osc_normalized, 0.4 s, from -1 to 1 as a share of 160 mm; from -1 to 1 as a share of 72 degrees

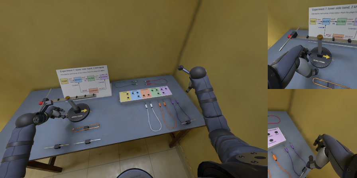R 517 -501 259, 0 0 -100, 42 -91 0, 25, tips 16 19 107, 16 74 107, 6 44 74, -10 41 66, -22 39 59. L 564 367 164, 20 -43 -88, -84 -53 7, 30, tips 15 -16 124, 15 -78 125, 6 -44 75, -10 -40 66, -22 -39 59. Base. Head -12 45. Camera 129 -17 754, 69 -14 -71, -21 -98 0

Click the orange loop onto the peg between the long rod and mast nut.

[0.000, 0.000, 0.000, 0.000, 0.000, 0.000, 0.47, 0.000, 0.000, 0.000, 0.000, 0.000, 0.000, 0.000, 0.000, 0.000, 0.000, 0.000, 0.000, 0.000, 0.000, 0.000, -0.207, -0.273, -0.342, -0.030, -0.033, -0.217, 0.38, 0.000, 0.000, 0.000, 0.000, 0.000, 0.000, 0.000, 0.000, 0.000, 0.000, 0.000, 0.000, 0.000, 0.000, 0.000, 0.000, 0.000, 0.000, 0.000, 0.000]
